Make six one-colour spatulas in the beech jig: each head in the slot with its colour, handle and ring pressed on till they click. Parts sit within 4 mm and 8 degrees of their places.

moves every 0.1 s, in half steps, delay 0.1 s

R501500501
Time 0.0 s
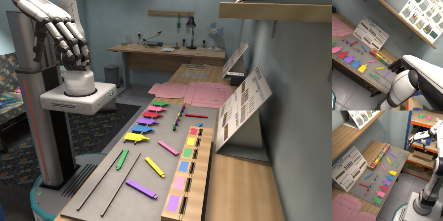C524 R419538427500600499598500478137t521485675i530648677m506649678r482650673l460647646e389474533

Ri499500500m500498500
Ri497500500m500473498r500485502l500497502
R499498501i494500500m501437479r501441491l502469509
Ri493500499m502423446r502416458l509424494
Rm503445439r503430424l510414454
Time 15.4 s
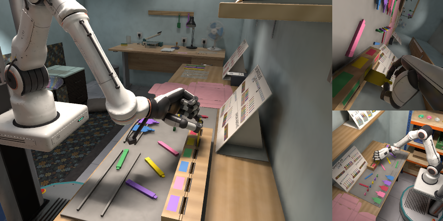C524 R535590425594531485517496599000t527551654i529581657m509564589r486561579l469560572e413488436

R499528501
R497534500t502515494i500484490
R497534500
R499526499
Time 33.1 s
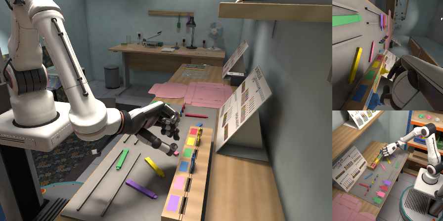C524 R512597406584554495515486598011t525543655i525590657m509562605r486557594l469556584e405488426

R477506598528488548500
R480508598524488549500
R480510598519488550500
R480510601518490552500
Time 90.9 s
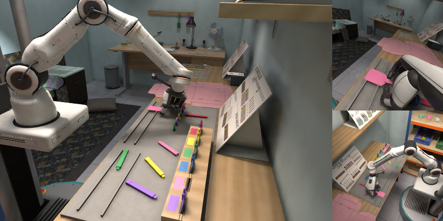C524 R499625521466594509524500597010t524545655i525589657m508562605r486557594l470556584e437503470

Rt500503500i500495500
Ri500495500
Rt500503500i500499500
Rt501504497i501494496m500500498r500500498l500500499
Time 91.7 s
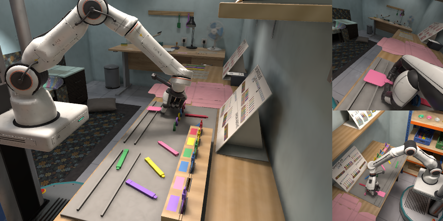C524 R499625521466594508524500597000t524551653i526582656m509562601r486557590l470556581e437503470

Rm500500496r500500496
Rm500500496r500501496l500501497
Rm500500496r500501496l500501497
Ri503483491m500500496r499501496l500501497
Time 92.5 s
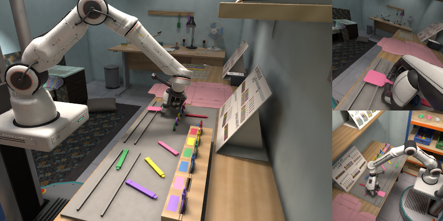C524 R499624521466594508524500597000t524551653i526581656m509562591r486558581l469559573e437503470

R496470496500500497500
R495456491m500501499r499502499
R488446481503500497500
R483438467506498495500
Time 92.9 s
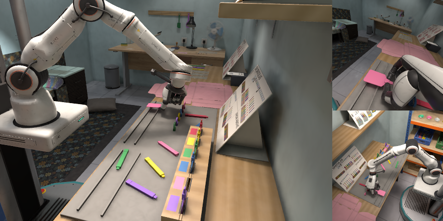C524 R499618520468594508524499597000t524551653i526581656m509563589r486560580l469559572e433500469

R476432451507498490500
R469430441509500486500
R463430428511502482500
R459432421512502478500
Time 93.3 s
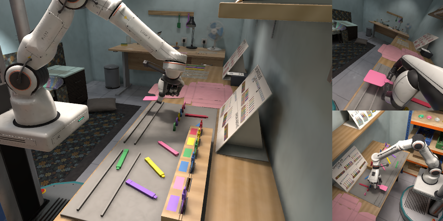C524 R494602509478596515523491597000t524551653i526581656m509564588r485561580l469559572e417486461

R458434416509502475500
R456434415507504472500
R461440414505506470500
R468446410504508469500
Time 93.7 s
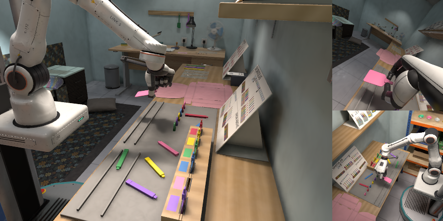C524 R487589493497598522523480595000t524551653i526581656m509564588r485561580l469559572e400479457

R476452407501510469500
R486460403498512469500
R495470401495512469500
R504478398494512470500
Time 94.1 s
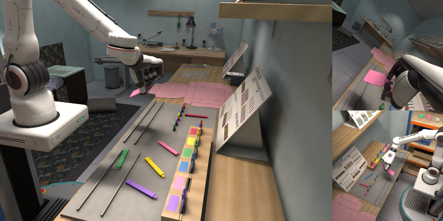C524 R484578470527594523525471592000t524551653i526581656m509564588r485561580l469559572e379474457

R508482397491512470500
R511482394490512469500
R511482394487512468500
R511484397485512470500
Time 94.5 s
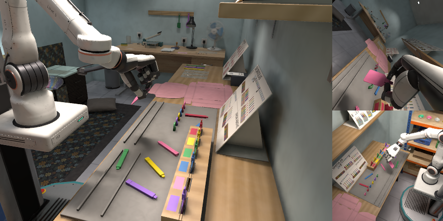C524 R486573450549586516526469591000t524551653i526581656m509564588r485561580l469559572e377474456

R515486399484512471500
R523492399484510474500
R530500401484508477500
R537508402484506477500
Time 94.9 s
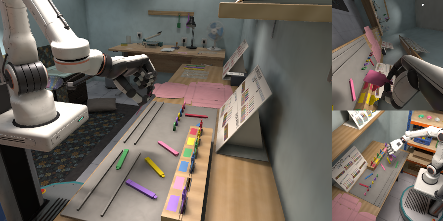C524 R490570428567574504526472592000t524551653i526581656m509564588r485561580l469559572e379474453

R543516408484504480500
R550522407485502481500
R551526408485502481500
R551528411484502480500
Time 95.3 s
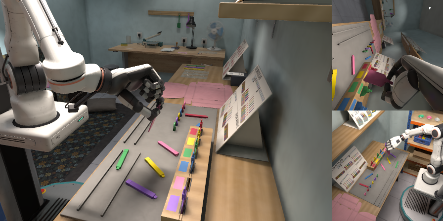C524 R502573403580560494523478595000t524551653i526581656m509564588r485561580l469559572e392480436

R554526411481502480500
R554528411481502480500
R547528421482502481500
R541530429484502482500
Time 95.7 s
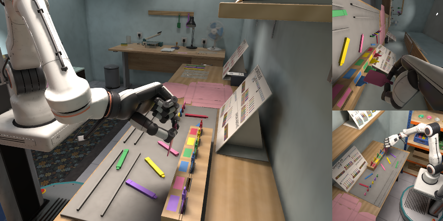C524 R514578384588547488520487597000t524551653i526581656m509564588r485561580l469559572e402489422

R532528446486502485500
R524526461489502488500
R514518476493504493500
R506514489494502497500
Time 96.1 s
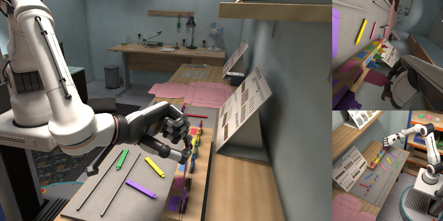C524 R521584372592536484520494598000t524551653i526581656m509564588r485561580l469559572e407495414

R501508499
R500502503500502500500
hold
hold
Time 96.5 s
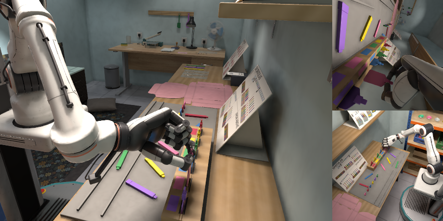C524 R522585371592536483520495598000t524551653i526581656m509564588r485561580l469559572e407496414

hold
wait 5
R499502501
R499508501
R499512501500498497500
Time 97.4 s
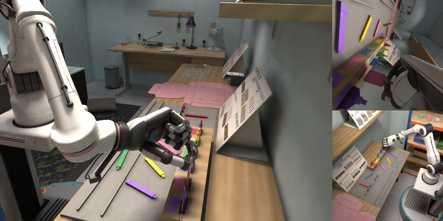C524 R522586371592536482521495598000t524551653i526581656m509564588r485561580l469559572e408496413

R497512500
R497512500
R499510501
R497508503
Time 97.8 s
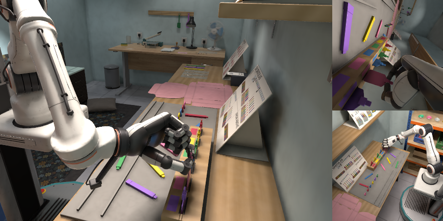C524 R522589371592535483520494598000t524551653i526581656m509564588r485561580l469559572e409498412

R497504503
hold
R499500501
hold
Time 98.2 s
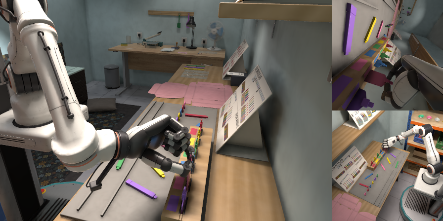C524 R521590371592535483520494598000t524551653i526581656m509564588r485561580l469559572e409498411

R499498501
hold
R499504501
R499516501
R499528501
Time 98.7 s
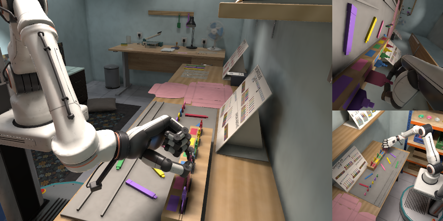C524 R522591371592535483520494598000t524551653i526581656m509564588r485561580l469559572e409499411

R499534501
R499534501
R499524501
R497514503
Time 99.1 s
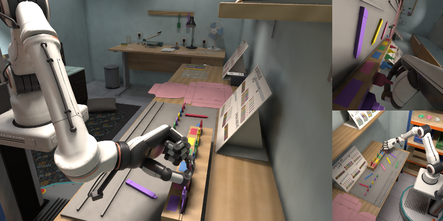C524 R522598371592534483520494598000t524551653i526581656m509564588r485561580l469559572e411502408

R497504503
hold
R499500501
hold
hold
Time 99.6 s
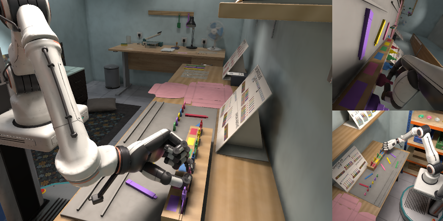C524 R522600371592535483520494598000t524551653i526581656m509564588r485561580l469559572e412503408

Rt503512495i503487493
Rt501504499i501495498
Rt500499500i499500500
Ri499501500
Rt500498499i500502499
Ri500502499
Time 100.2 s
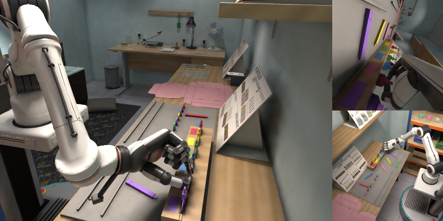C524 R522601371592535483520494598003t524549654i525583656m509564588r485561580l469559572e412503408

Rt500495501i499505500m500499503r500499502l500499502
Rt500494501i499505500m500499508r500500505
Rm500498512r500498505l501497507
Rt501499501i500501501m500498510r501495506l501498505
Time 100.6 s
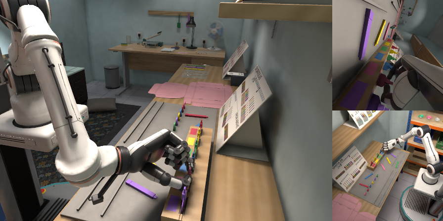C524 R522601371592535483520494598010t524545654i525588656m509563592r485560582l468558574e412504408

Rm499500508r500497506l502497505
Rm500500503r500498505l501499506
Rm500501503
Rr500500503l500501504
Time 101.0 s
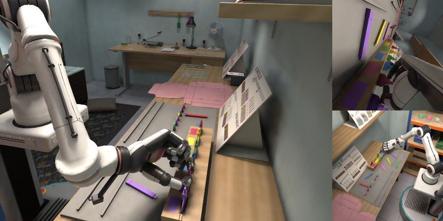C524 R522601371592535483520494598011t525543655i525589657m509561603r486556589l470555581e412503408

Rr500500503
Rr500501502
R496496501r500501502
R491494503m500500501
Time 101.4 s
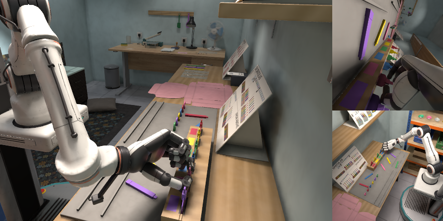C524 R521601371592535483520494598011t525543655i525589657m509562605r486557593l470556585e412503408

R484490504
R477484505501500501500
R471480510505506506500
R470482517510512510500
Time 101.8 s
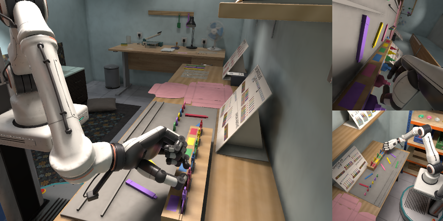C524 R517598372591537482522493597011t525543655i525589657m509562605r486557594l470556585e409500410

R472482526516520518500
R478484532523528525500
R486488535526534528500
R493492537529538528500
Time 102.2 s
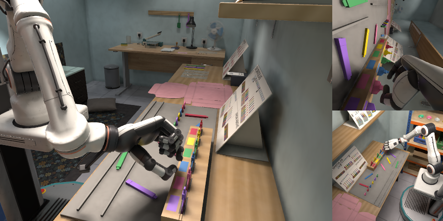C524 R512596377581552474539484591011t525543655i525589657m509562605r486557594l470556585e405492417

R497498535529540528500
R500498535529542528500
R502498534527542524500
R502500534526542522500
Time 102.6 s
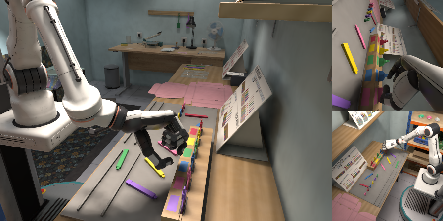C524 R511597384558574466569477569011t525543655i525589657m509562605r486557594l470556585e400484431

R502502534526544519500
R502500534525546518500
R502502534523548516500
R502500534524548514500
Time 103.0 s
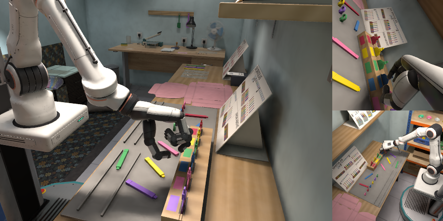C524 R511599392531589467593479531011t525543655i525589657m509562605r486557594l470556585e397479442

R500502533522550512500
R500502530521550511500
R502502531519550509500
R502502528518550508500
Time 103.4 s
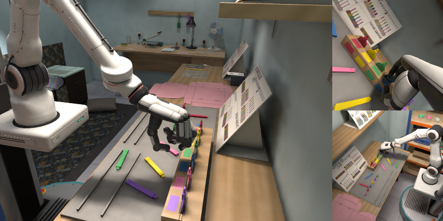C524 R510601399514596474599484495011t525543655i525589657m509562605r486557594l470556585e396478447

R500504530519552509500
R499504528518550508500
R499504528517550506500
R500504527515552508500
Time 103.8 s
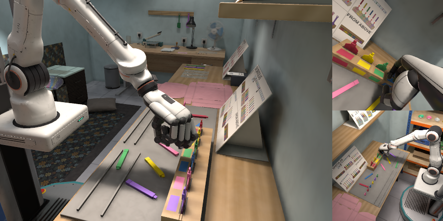C524 R509602406500599487589494455011t525543655i525589657m509562605r486557594l470556585e398478451

R500504527514552506500
R498506527511552506500
R498506527510556505500
R498506527508554503500
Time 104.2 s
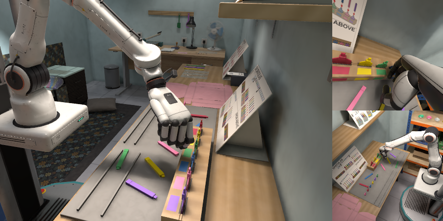C524 R509604412494600499563503422011t525543655i525589657m509562605r486557594l470556585e403480453

R498506527506554503500
R498506527504554504500
R498506527503554503500
R496506528501556501500
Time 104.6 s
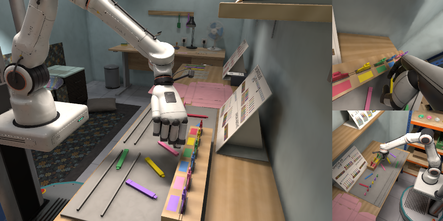C524 R508605419494600507525508403011t525543655i525589657m509562605r486557594l470556585e410483455

R495506527499556501500
R496506525497554503500
R498508527497554503500
R496508528496554501500
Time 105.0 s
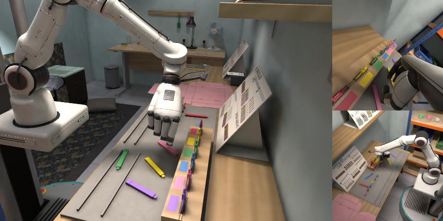C524 R508607426498600507476506403011t525543655i525589657m509562605r486557594l470556585e422489458

R495508527496554501500
R496510525496554501500
R498516524494552500500
R498522521496548501500
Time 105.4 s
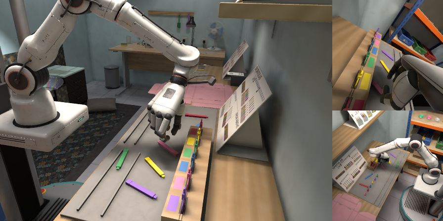C524 R507609431501600503442503418011t525543655i525589657m509562605r486557594l470556585e429495460

R499522517497538503500
R500520508499524501500
R500516503500512500500
R499512499
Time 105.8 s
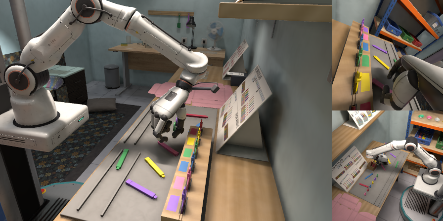C524 R507613434500600500424500435011t525543655i525589657m509562605r486557594l470556585e436502460

R499506499
hold
hold
hold
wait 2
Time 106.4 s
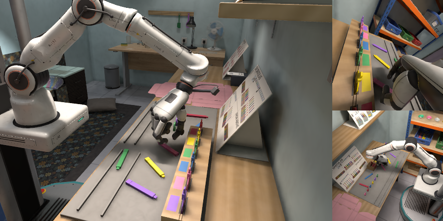C524 R507615434500600501423501436011t525543655i525589657m509562605r486557594l470556585e437503460

hold
R497498497
hold
hold
R499500499
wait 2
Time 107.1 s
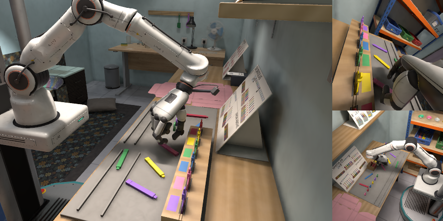C524 R507615434500600501423501436011t525543655i525589657m509562605r486557594l470556585e437503460

R499504499499500499500
R499512499
R499524499
R500532497
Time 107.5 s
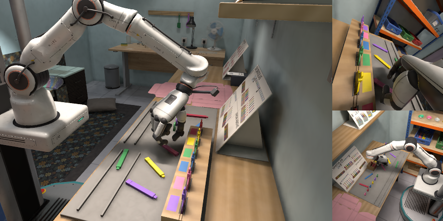C524 R507616434501600500423501436011t525543655i525589657m509562605r486557594l470556585e437503460

R499534499
R499530499
R497520500499500499500
R497510500
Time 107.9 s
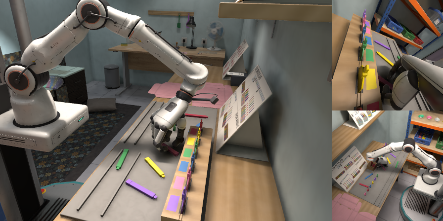C524 R507624434501600500423500436011t525543655i525589657m509562605r486557594l470556585e440506460

hold
hold
Rt500503500i500497500
Rt499505500i500495500
Rt500505500
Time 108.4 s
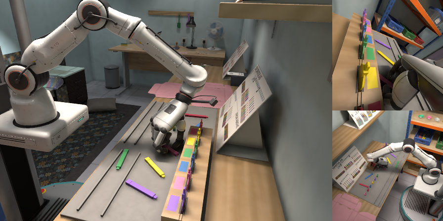C524 R507625434501600499423500436010t525544655i525589657m509562605r486557594l470556585e440507460

Rt500504500i501495500
Ri501495500
Rt500503500i500499500
Rt501504497i501494497m500500498r500500498l501500498
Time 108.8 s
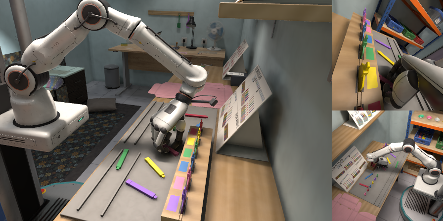C524 R507625434501600499423500436002t525549655i526583657m509562605r486557594l470556585e440507460

Rt501512493i502488493m500499495r500500496l501500496
Rt502517490i503482489r500500496
Rt502516492i503484491m500500495r500500496l501501496
Rt502518492i504482491m500500495r500500496l501501496
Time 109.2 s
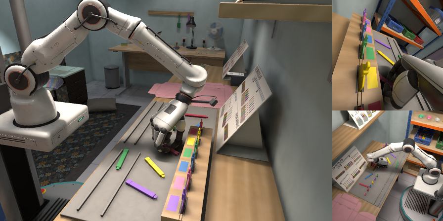C524 R507625434501600499423500436000t525550654i526582656m509561601r486557590l470556581e440507460

Rr500500496
Ri502482490m500500496r500501496l500501497
Rm500500496r500501496l500501497
R499496499t503516492i500484490m500500496r500501496l500501497
